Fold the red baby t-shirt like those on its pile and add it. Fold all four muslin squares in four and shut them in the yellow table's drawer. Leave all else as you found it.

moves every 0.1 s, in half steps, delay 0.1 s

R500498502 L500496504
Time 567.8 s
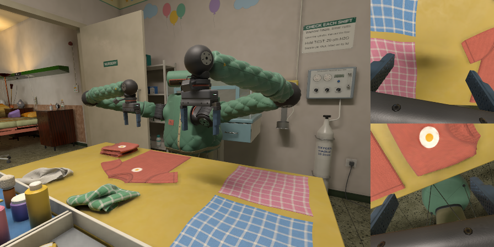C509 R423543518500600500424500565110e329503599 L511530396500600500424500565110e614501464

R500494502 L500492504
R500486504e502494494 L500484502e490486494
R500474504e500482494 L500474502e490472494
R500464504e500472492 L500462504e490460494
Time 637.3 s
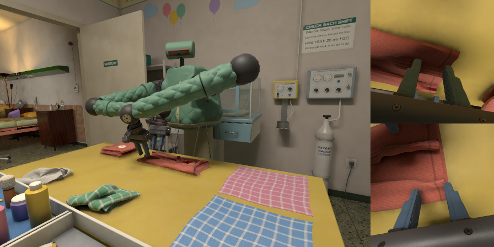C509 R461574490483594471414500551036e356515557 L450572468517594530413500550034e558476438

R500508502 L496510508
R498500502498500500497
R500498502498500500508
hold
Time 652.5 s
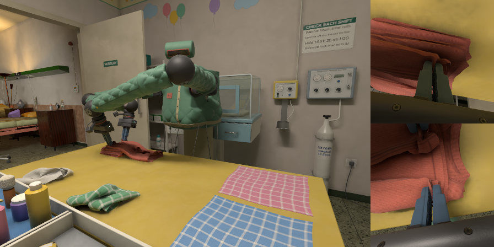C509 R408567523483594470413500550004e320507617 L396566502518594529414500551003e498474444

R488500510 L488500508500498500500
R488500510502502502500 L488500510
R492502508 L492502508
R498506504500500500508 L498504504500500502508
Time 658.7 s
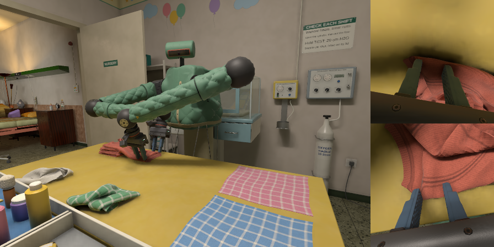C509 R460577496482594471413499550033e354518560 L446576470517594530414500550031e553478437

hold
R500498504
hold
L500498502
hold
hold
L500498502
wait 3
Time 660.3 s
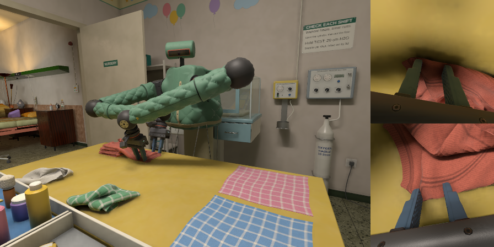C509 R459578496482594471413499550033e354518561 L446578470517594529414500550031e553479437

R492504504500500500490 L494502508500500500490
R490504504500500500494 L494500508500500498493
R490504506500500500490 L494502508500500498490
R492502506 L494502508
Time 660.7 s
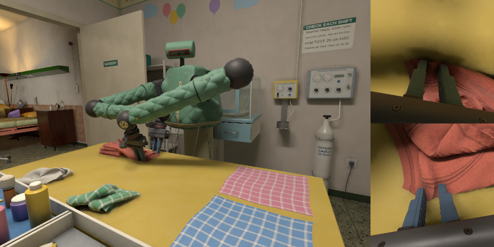C509 R458578497483594470413500550019e353519562 L445578471517594530414500550018e552480437

R492502506500500500493 L494502508500500500494
R490504506500500500493 L492502508500500500494
R492502506 L492502506
L496504506
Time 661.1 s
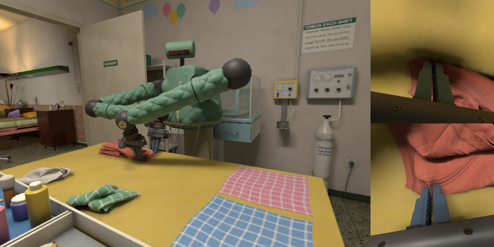C509 R457578497483594470413500550005e351519563 L444578472517594530414500550004e550480437

hold
hold
R500492504 L502492504
R500480504 L502480502
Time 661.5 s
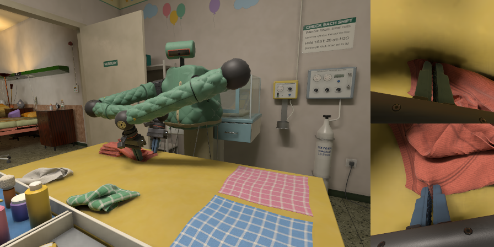C509 R456578498483594470413500550005e351519564 L443578472517594530414500550004e549480437

R500464502 L500464502
R502452502502502500500 L500450502498502502500
R502446502 L500444502
R502446502e496472494 L500444502e498478500
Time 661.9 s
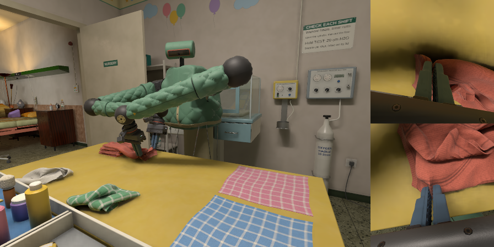C509 R456571497483594471414500551005e351516563 L443571472517594529414500551004e551478437

R496448504e494470498 L496448504
R492446506e488474504 L492448506
R488448510e486476508 L488450510
R486450512e486476510 L484448512
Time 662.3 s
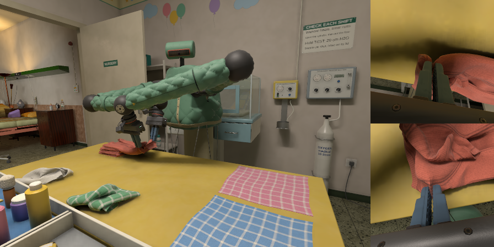C509 R455560498483594471414500551005e350510562 L442561472517594529414500551004e553472438

R482452512e482476514 L480450516
R480456514e478476518 L478454516
R476456516e476478522 L474458516
R472460518 L472460520
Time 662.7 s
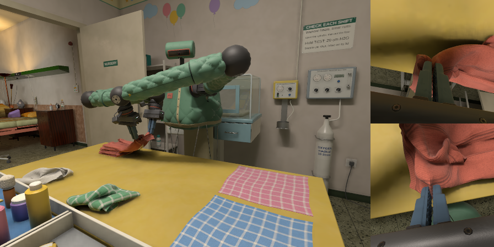C509 R451551500483594471414500551005e347504565 L438551475517594529414500551004e550468438

R468464520 L466464522
R466470522 L464468524
R462474524 L462474526
R462478524 L458478526
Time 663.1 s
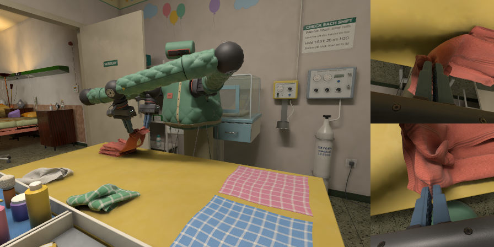C509 R445544504483594471414500551005e341499571 L431544479517594529414500551004e543465438

R460484526 L458484526e444494503
R460488526 L458486528
R460490526 L456490529
R460494526 L456494529
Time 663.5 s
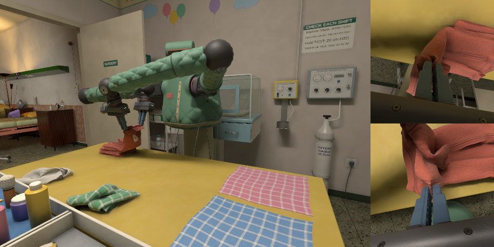C509 R436541509483594471414500551005e335498579 L422541484517594529414500551004e534462439

R460498526e471500552 L456500529
R458504526e469500556 L456504529
R460508526 L458508528
R460512528 L458512526e444512507
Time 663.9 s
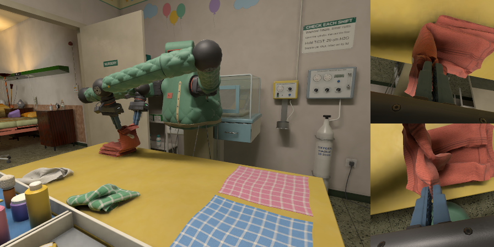C509 R428542514483594471414500551005e329497589 L413542489517594529414500551004e524462440

R462514524 L458514526e440510509
R462518524 L460518526
R464524524 L464524524
R468526522 L466526522
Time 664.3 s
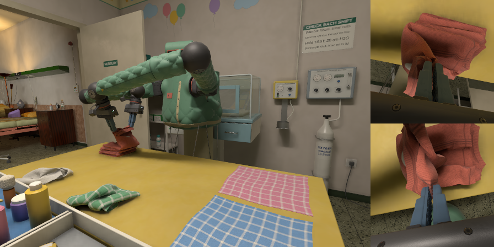C509 R420546519483594471414500551005e324498600 L405546495517594529414500551004e513464442

R470532520 L468530520
R474534518 L470534520
R476538516 L476538516e458526508
R478540514 L478540514
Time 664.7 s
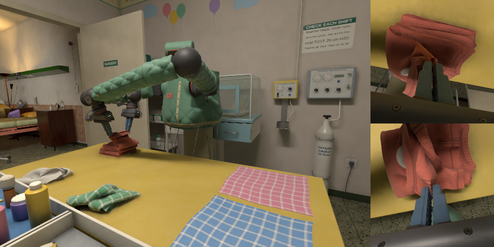C509 R413553523483594471414500551005e321503610 L398553499517594529414500551004e505468443

R484536510 L484536510
R490530508 L488530510
R494524506 L494522506
R498514504e498506510 L498514504
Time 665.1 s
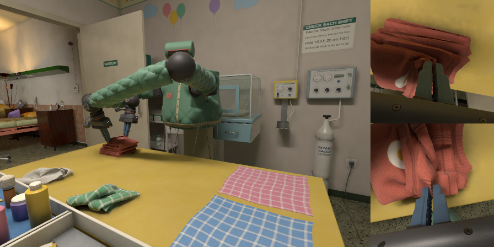C509 R410561525483594471414500551005e320507616 L394561501517594529414500551004e499472444

R502506502 L500506502
hold
hold
hold
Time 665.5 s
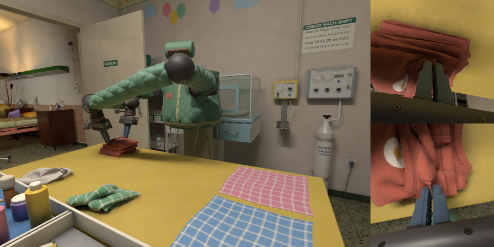C509 R409563525483594471414500551005e320508617 L394563501517594529414500551004e498473444

hold
hold
R504498498 L504496500
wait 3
R500498504500500500505 L500498502500500500506
R496498506500500500515 L496498504500498500516
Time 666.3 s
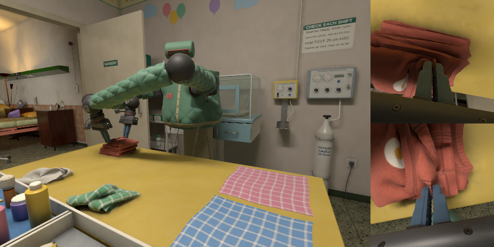C509 R410563525483594471414500551005e320508617 L394562501517594529414500551004e499473444

R494496506 L492498506
R494496506498500500511 L492496506500500500523
R494496506 L494496506
R494496506500500500506 L494494506500500500505
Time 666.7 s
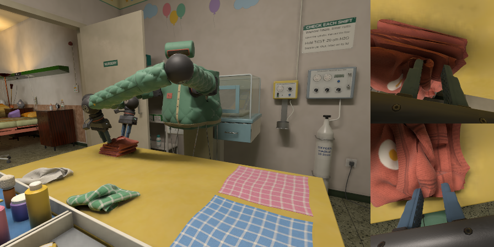C509 R408562526483594471414500551030e319508619 L392563502517594529414500550030e497473445

R498482502 L496482504
R502466500500500500514 L502468500500500500515e496492502
R514454492 L518456494e512482498
R524454484500500502505 L534454488500500500504e526480494
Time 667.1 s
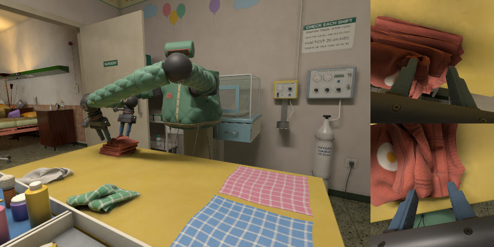C509 R407559526483594471414500551050e319506620 L391559502517594529414500550050e496472445

R528470478 L538468486
R526486478500500500505 L536486486502500500505
R524498480 L532498488
R522498482 L528498488
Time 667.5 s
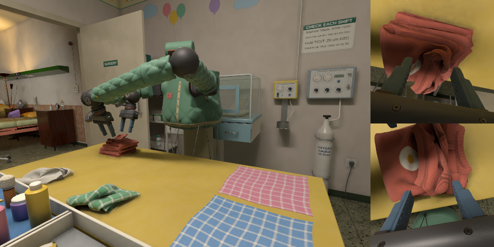C509 R412553523483594471414500551060e321503613 L398553500517594530414500550059e503468443

R516498490 L518498494
hold
hold
L502496502
